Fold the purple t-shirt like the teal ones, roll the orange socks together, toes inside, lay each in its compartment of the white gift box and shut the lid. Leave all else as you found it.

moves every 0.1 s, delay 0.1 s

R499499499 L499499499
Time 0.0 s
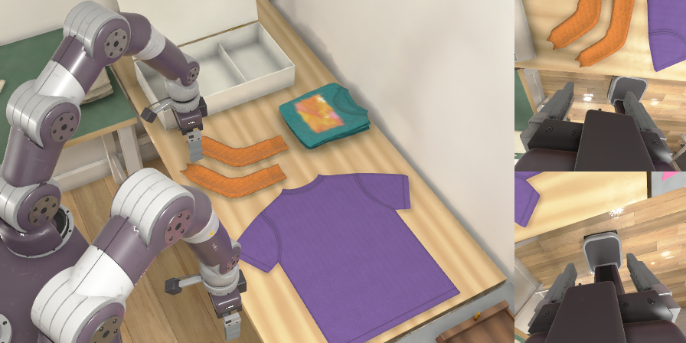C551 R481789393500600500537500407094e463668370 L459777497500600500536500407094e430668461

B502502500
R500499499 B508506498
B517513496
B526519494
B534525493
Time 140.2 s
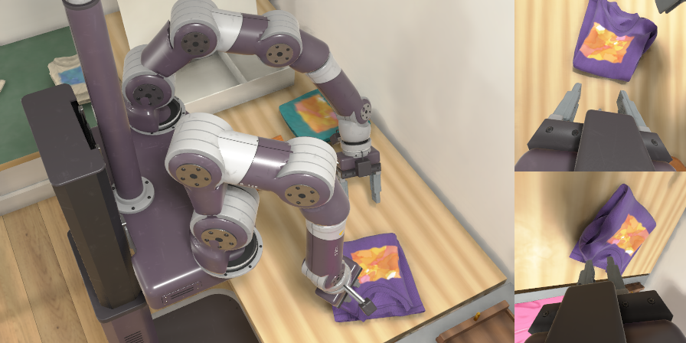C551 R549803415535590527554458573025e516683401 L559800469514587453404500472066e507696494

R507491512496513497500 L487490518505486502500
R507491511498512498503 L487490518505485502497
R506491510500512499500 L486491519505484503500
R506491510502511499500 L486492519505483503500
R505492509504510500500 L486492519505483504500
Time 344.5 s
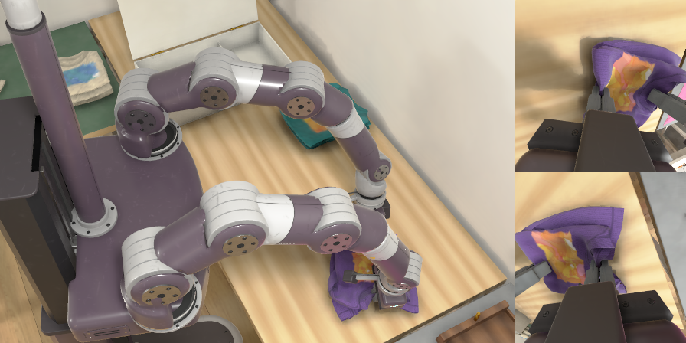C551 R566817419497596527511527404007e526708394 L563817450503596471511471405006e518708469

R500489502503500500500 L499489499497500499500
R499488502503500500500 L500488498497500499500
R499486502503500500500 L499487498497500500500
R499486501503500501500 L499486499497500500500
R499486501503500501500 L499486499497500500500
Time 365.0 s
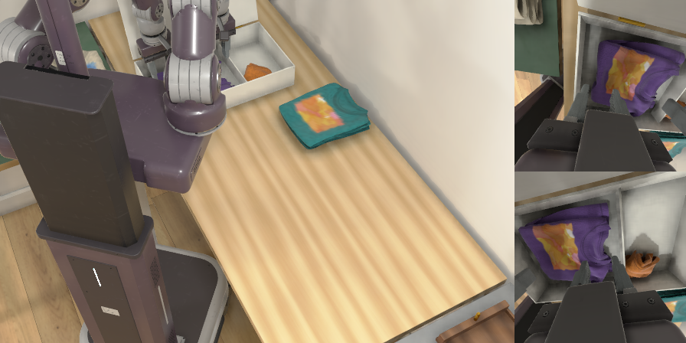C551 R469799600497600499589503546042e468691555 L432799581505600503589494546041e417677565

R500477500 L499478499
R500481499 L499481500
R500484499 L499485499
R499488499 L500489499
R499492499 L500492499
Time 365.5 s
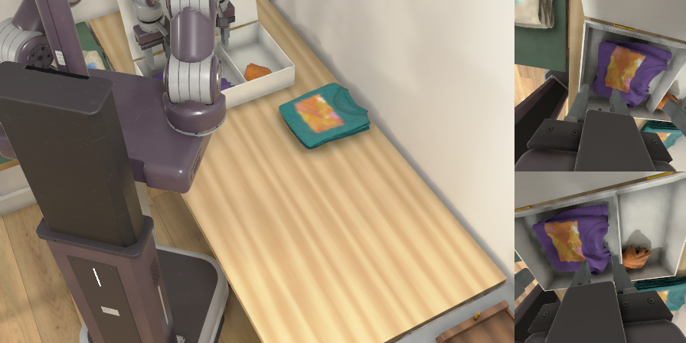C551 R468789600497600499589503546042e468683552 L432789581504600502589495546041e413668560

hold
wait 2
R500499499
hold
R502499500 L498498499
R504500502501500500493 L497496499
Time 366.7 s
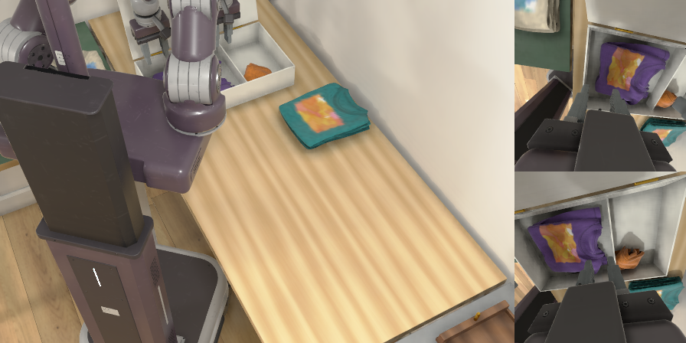C551 R473789603498600499589502546028e470684553 L430785581504600502590496544041e410664558

R514503509501500498494 L488488499499503501500
R513503508 L487488499500504501500
R511503507500500499497 L487489499500504501500
R510505506 L487491498500504501500
R508507505501500500497 L486492498500503501500
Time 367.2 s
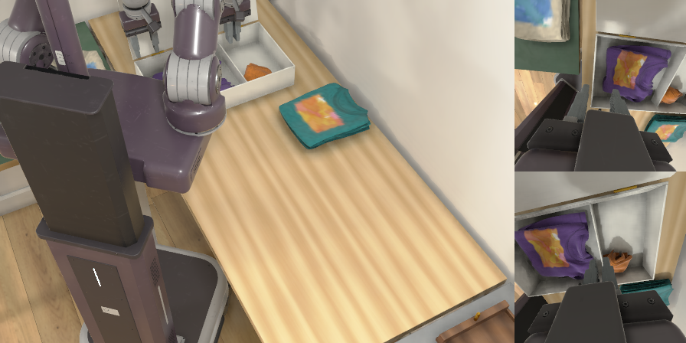C551 R480790608500600500589500546012e474689555 L423779581503600501593497538041e405658556

R508511504 L486493499500504501500
R507513504 L486494499500505501500
R506515503 L484494499500505500500
R505516503 L482494499500506500500
R504516501 L480495499500507500500
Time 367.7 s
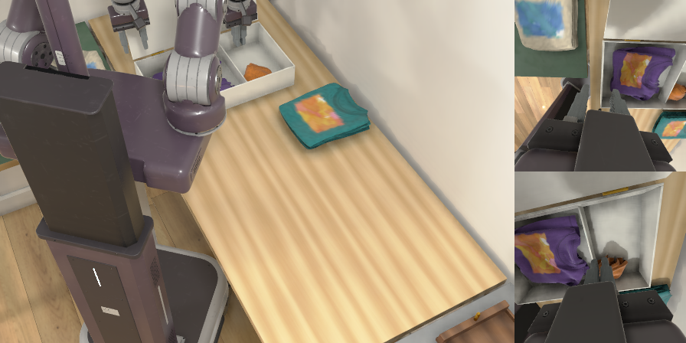C551 R485797611500600500589500546007e476695558 L416775581502600501595498530041e399655555

R503516501500500500503 L479495499500507501500
R502515500500500500503 L478495498500508501500
R501514499501500500497 L478495499500508500500
R500514499 L477495499500508500500
R500515499 L477495500500508501500
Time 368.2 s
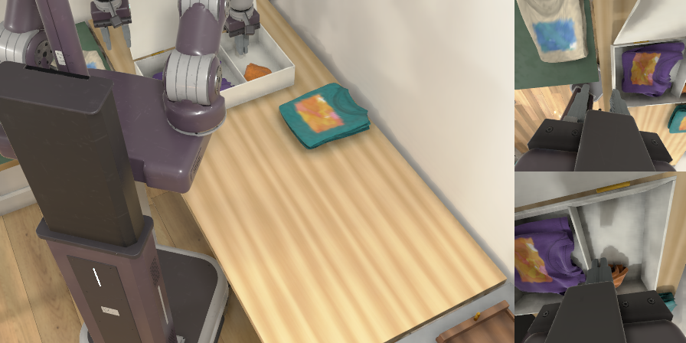C551 R486805612500600500589500546004e478703560 L405773581502600501599498517041e392652554

R500515499 L478496499500508501500
R500515499 L479496499500508501500
R500515499 L480496500500508501500
R500514498 L480497499500507501500
R500511498 L482497499500506500500
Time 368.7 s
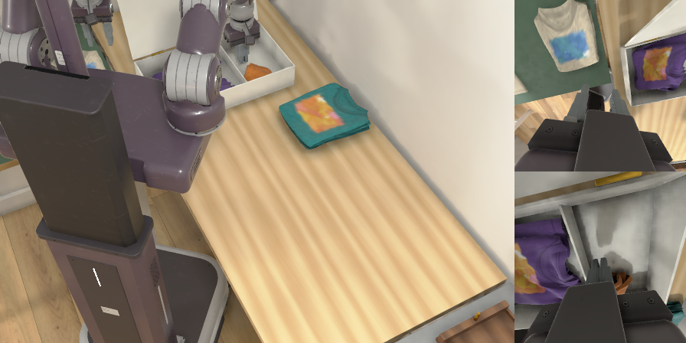C551 R486814612500600500589500546004e478710561 L394771581502600501600498502041e385650553

R500509499 L484497499500506500500
R500506499 L487497499501505501500
R501505498 L490498499501504501500
R501502498 L493499499
R501500497 L495499499500501500500
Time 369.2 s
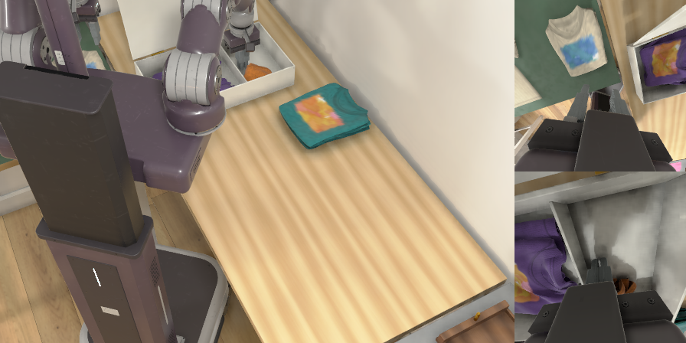C551 R486819612500600500589500546004e478714562 L386770581502600501600498492041e380649553

R502499495 L498499499500501500500
R503499494
R503499493 L500499499
R502499493
R502499494
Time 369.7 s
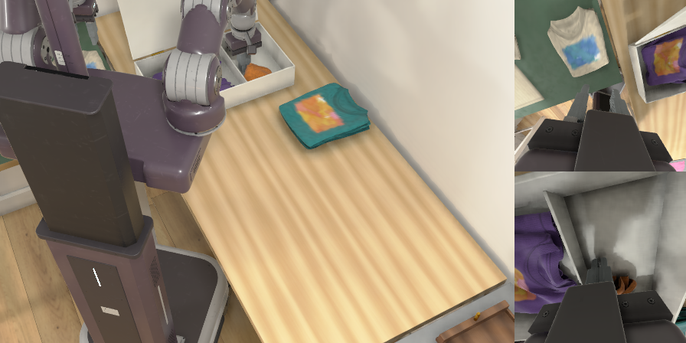C551 R488819610500600501589500546004e479713561 L385770581502600501600498490041e379649553

R502499494
R503499494
R503499495
R502499495
R502499494
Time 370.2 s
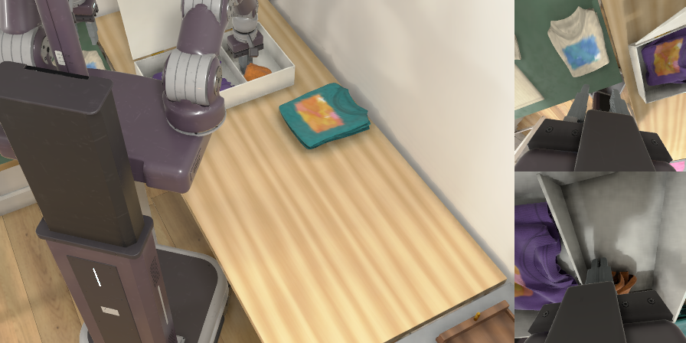C551 R489819607500600501589500546004e480711560 L385770581502600501600498490041e379649553

R502499494
R502499494500500500497
R502499495
R502499495500500500507
R502500495
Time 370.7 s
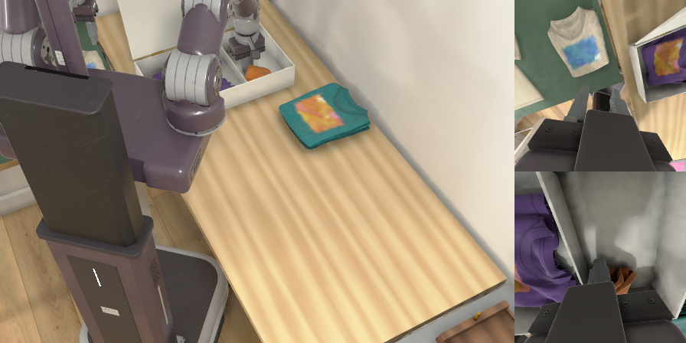C551 R490819605500600501589500546000e481710559 L385770581502600501600498490041e379649553

R502499495
R502499495500500500497
R502499496
R501499497500500500507
R501499497
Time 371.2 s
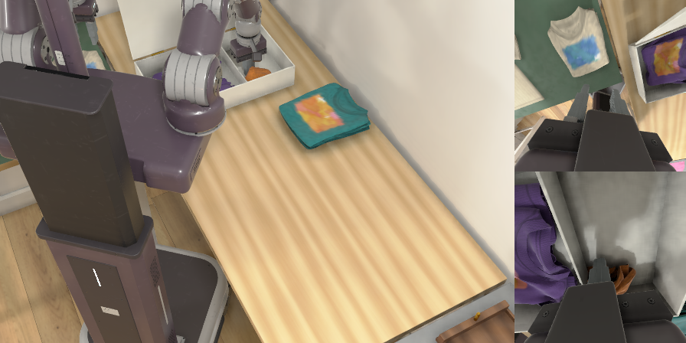C551 R491819603500600501589500546000e482709559 L385770581502600501600498490041e379649553

hold
R501499498500500499497
R500499498
R500499498500500500507
R500499499
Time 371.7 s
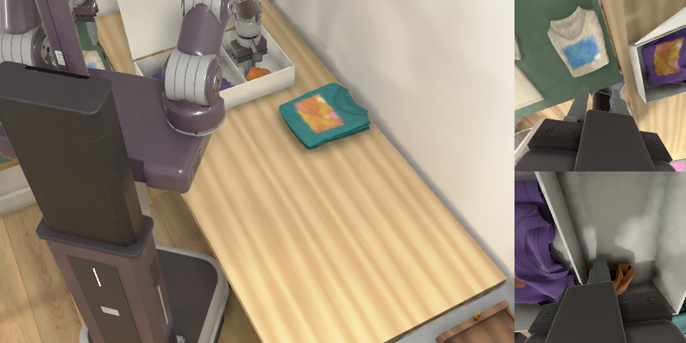C551 R492819602501600501589499546000e482708558 L385770581502600501600498490041e379649553

hold
hold
hold
hold
R500499499500500500497
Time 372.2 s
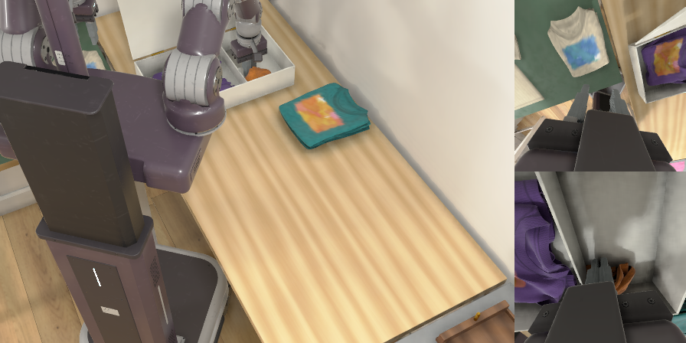C551 R492819602500600500589500546004e482708558 L385770581502600501600498490041e379649553

hold
R500499499500500500507
hold
hold
R499499499500500500497
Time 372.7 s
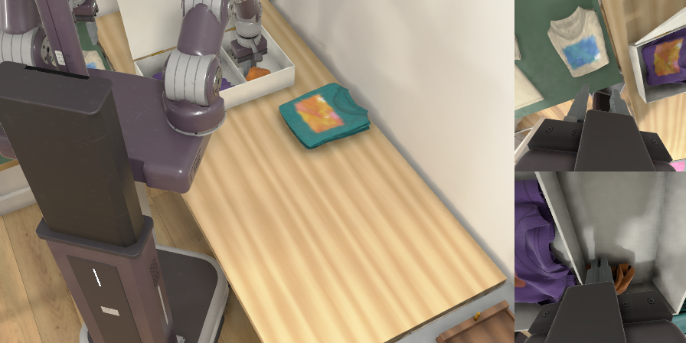C551 R492819602500600500589500546004e482708558 L385770581502600501600498490041e379649553

hold
R499499500500500500507
R499499501
R498499503
R498498505500500500497
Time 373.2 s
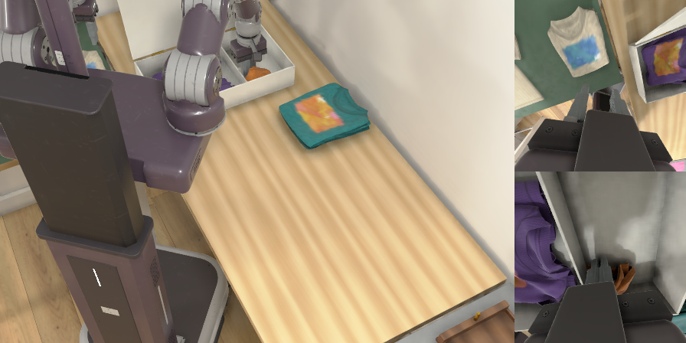C551 R491819602500600500589500546004e482709559 L385770581502600501600498490041e379649553

R497498506
R497498505500500500507
R497498505
R497496505
R497495505
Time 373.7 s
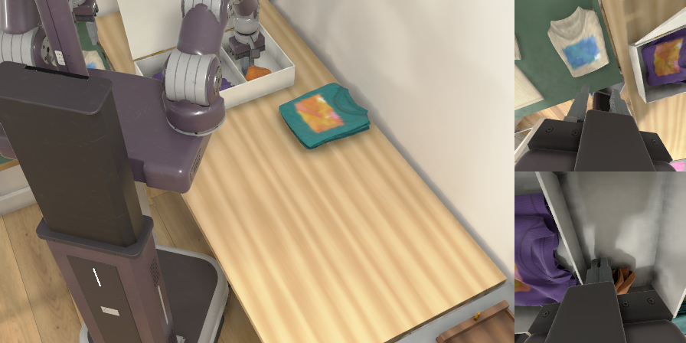C551 R490819606500600500589500546004e480710560 L385770581502600501600498490041e379649553

R497494504501500500504
R498491503
R498488503500500500503
R498486503
R497485503500500500504
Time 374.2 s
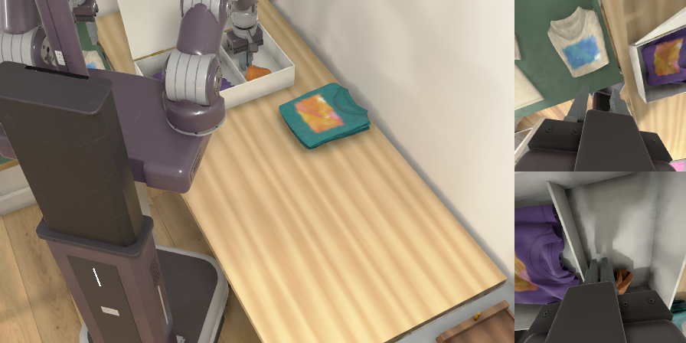C551 R488815608500600500589500546008e479708560 L385770581502600501600498490041e379649553

R497483503
R498482503500500500503
R498482503
R498482503500500500504
R497481503
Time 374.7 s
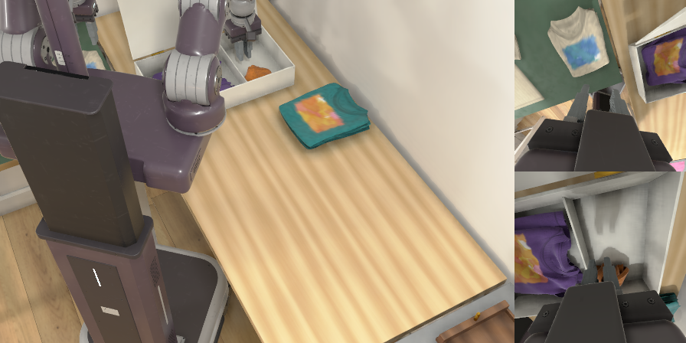C551 R487807610500600500589500546015e478702559 L385770581502600501600498490041e379649553

R497480503500500500507
R497477503
R497475504500500500506
R497474504
R497474504499500500507
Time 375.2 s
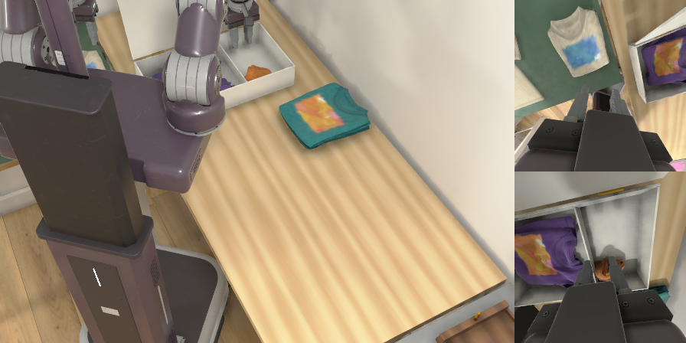C551 R486796612500600501589499546032e477695558 L385770581502600501600498490041e379649553

R497474504
R497476503500500500504
R497479503
R497482502
R498486501
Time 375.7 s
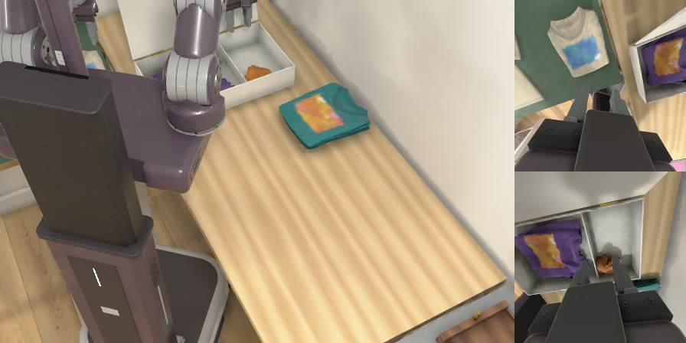C551 R484783614501600501589499546043e475688556 L384770581502600501600498490041e379649553

R499491501
R500495500
R500498499500500500503
hold
hold
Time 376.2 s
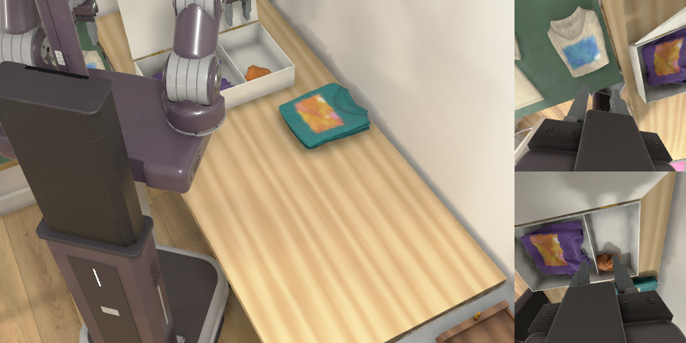C551 R483779615501600501589499546046e475686556 L385770581502600501600498490041e379649553

hold
hold
R502502499500500500504 Le499504494
R505506498500500500516
R508511498
R510514498500500500512
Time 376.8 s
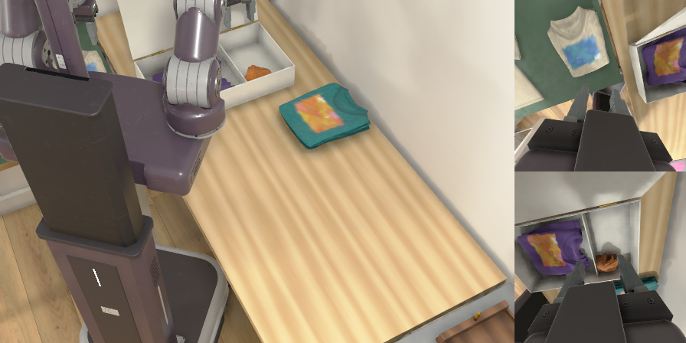C551 R485782615501600500589499546062e476689556 L384770581502600501600498490041e379650551

R511520497
R512522497500500500508
R512521497
R510521496500500500503
R507520496
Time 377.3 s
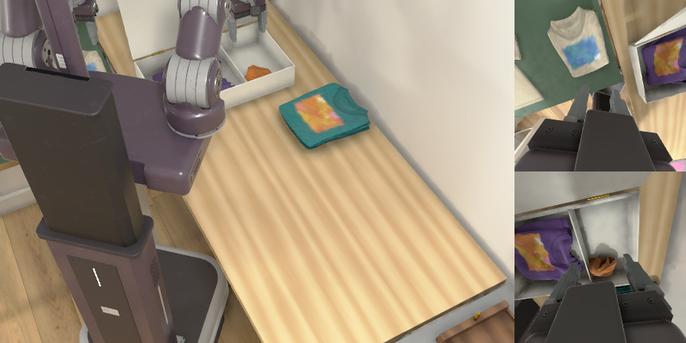C551 R491793614500600499589500546085e480696558 L385770581502600501600498490041e379650551

R506520496501500500500
R505521496
R504522496501500500503
R503521496
R504520496
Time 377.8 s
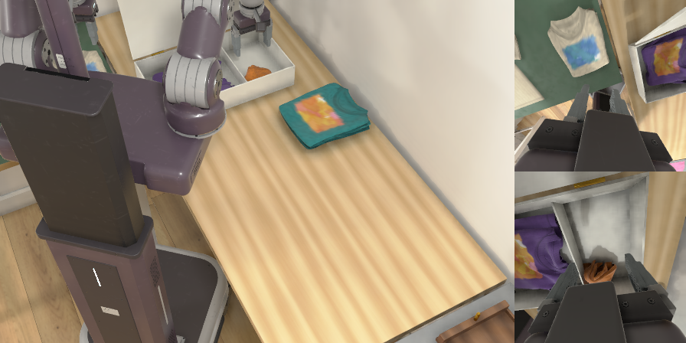C551 R494805612500600500589500546088e482704560 L385770581502600501600498490041e379650551

R504518497
R503517496
R502514496500500500500
R501512496
R501510497
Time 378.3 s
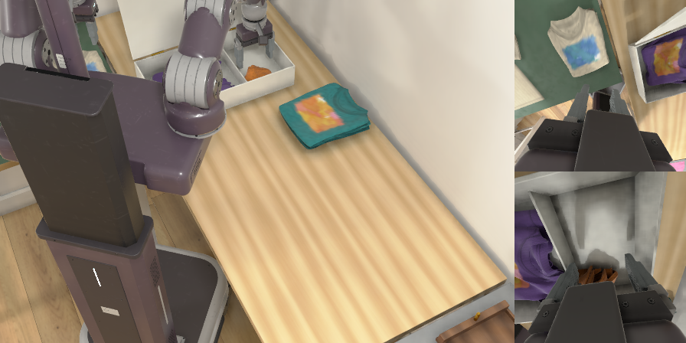C551 R495813611500600500589500546088e483710560 L385770581502600501600498490041e379650551

R501510497
R501509497
R501508497
R501505497
R502503496
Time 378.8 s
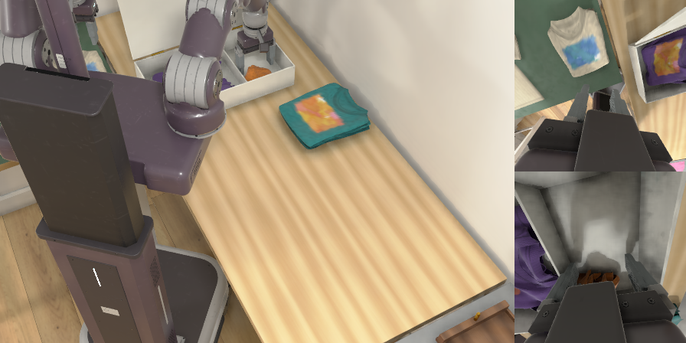C551 R496819610500600500589500546088e484714560 L385770581502600501600498490041e379650551

R502501495
R502500494
R503499493
R503499492
R504499492
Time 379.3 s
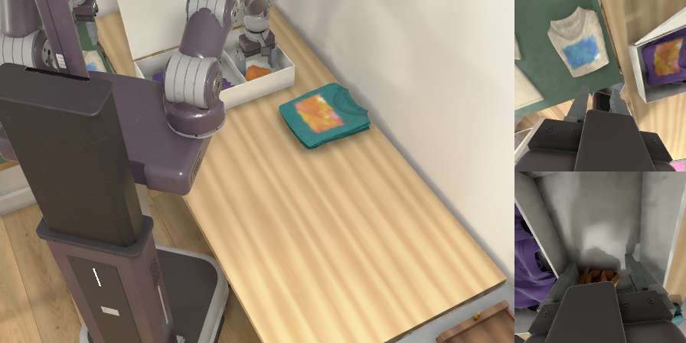C551 R497819607500600500589500546088e485713560 L385770581502600501600498490041e379650551

R504500492
R503499492
R503499492
R503499493
R503499494
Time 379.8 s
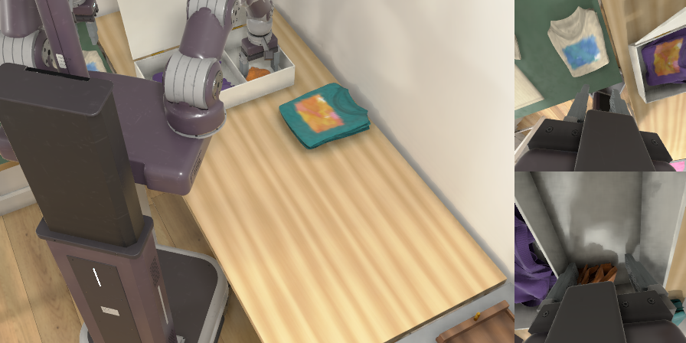C551 R499820604500600500589500546088e486711558 L385770581502600501600498490041e379650551

R502499495
hold
R500500498
hold
R500499499
hold
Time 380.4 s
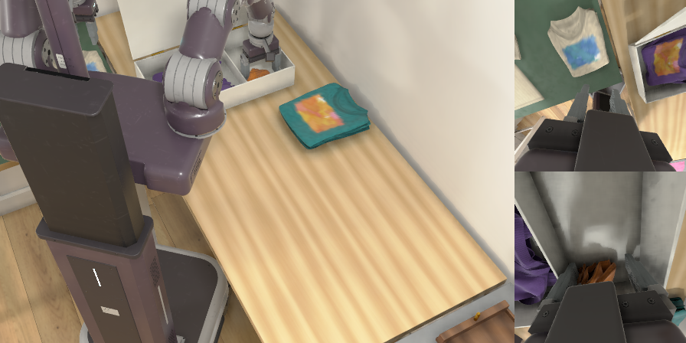C551 R500820602500600500589500546088e487710558 L385770581502600501600498490041e379650551

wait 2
R500499498500500500496
R500499497500500500490
hold
R501499498500500500495
R501499497
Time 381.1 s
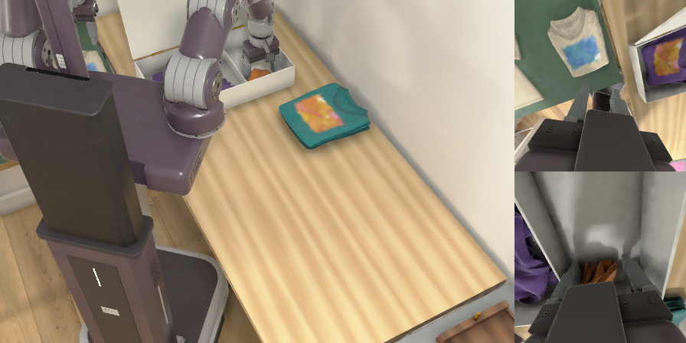C551 R500820602500600500589500546078e487710558 L385770581502600501600498490041e379650551

R500499497500500500494
hold
R500499498500500500495
R500499497
R500499497
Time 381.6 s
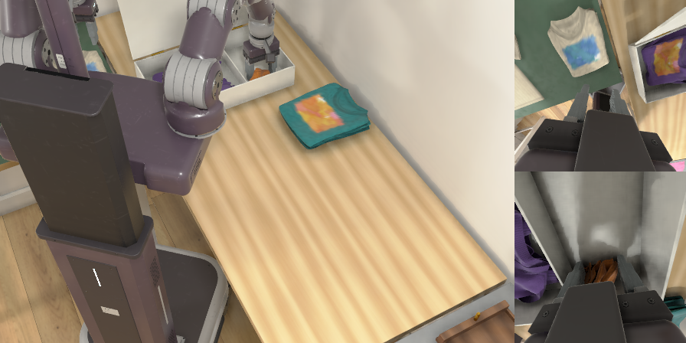C551 R500820601500600500589500546062e487709557 L385770581502600501600498490041e379650551

hold
hold
R500499499500500500494
hold
R500499499500500500495
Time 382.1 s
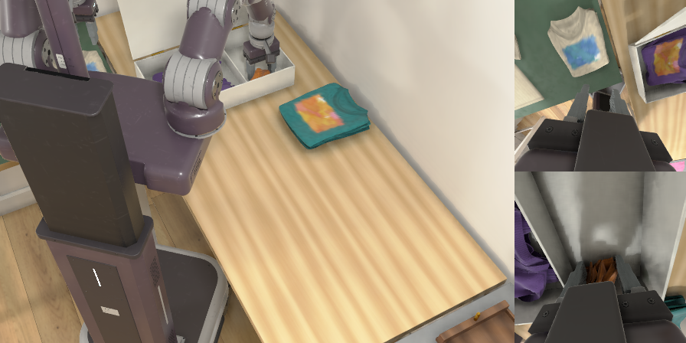C551 R500820600500600500589500546056e487709557 L385770581502600501600498490041e379650551

R499499499
R499499499500500500495
hold
hold
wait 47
R499499499501500500494
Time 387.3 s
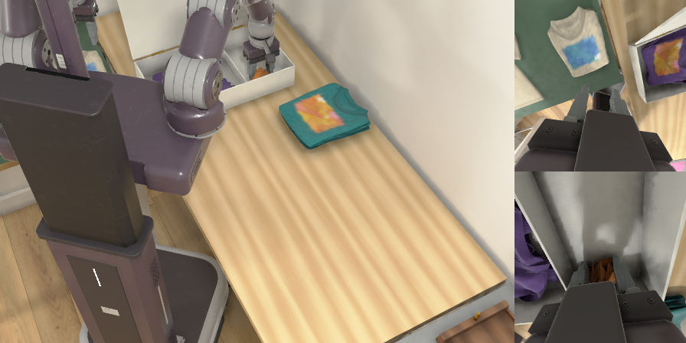C551 R500819600500600500589500546046e487709557 L385770581502600501600498490041e379650551

hold
hold
hold
R500500499500500500495
hold
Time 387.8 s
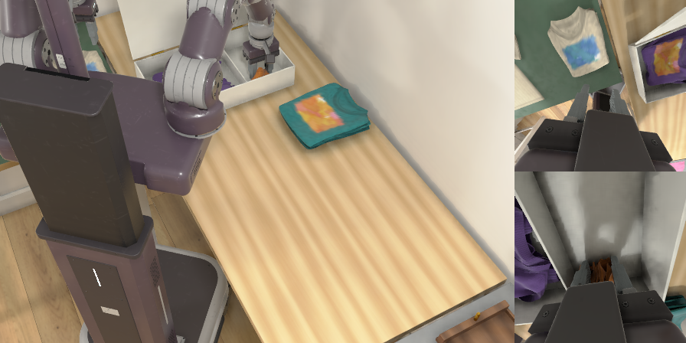C551 R500819600500600500589500546035e487709557 L385770581502600501600498490041e379650551

hold
R499499498500500500494
hold
hold
hold
R500499499500500500495
